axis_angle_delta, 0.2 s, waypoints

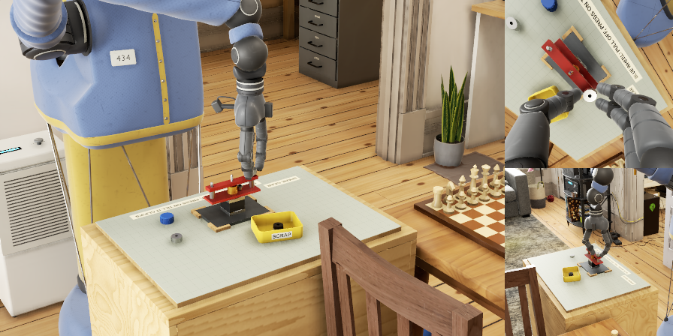R 698 47 121, 0 -1 -100, -77 63 0, 25, tips 0 -25 177, 15 23 178, -15 23 178. Camera 2249 -754 894, -81 42 -41, 47 88 -1

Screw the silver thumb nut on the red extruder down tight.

position: 0.1 0.2 0.1; rotation: -0.01 -0.01 1.00 25.0; thumb: 0.0 0.0 0.0; index: 0.0 0.0 0.0; middle: 0.0 0.0 0.0
